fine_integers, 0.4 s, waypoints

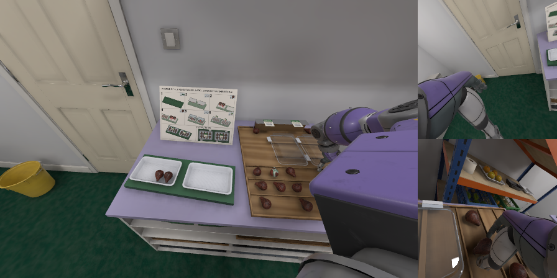R 143 -688 813, 0 0 -100, -99 -12 0, 30, tips 15 16 124, 15 77 126, 7 44 74, -10 41 66. L 349 471 1181, 0 0 -100, -100 0 0, 96, tips 15 12 123, 21 -106 124, 4 -106 125, -13 -107 122. Base. Head -34 42. Camera 140 -47 1358, 61 -42 -68, -56 -83 0
14341,-68838,81287,-23496,20777,-19,2981,1517,1580,12447,1513,7738,12557,657,4384,7383,-983,4054,6606,34922,47063,118054,-22213,22202,-63,9600,1503,1200,12308,2110,-10567,12423,396,-10620,12530,-1255,-10689,12155,0,0,0,-6003,7411

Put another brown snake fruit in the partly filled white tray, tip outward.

14347,-68844,81303,-23494,20778,-26,1784,1524,2401,12452,1518,6808,12558,657,4385,7394,-982,4051,6578,34925,47059,118051,-22214,22202,-61,9600,1503,1200,12308,2110,-10567,12423,396,-10620,12530,-1255,-10689,12155,-1,-2,0,-5984,7411
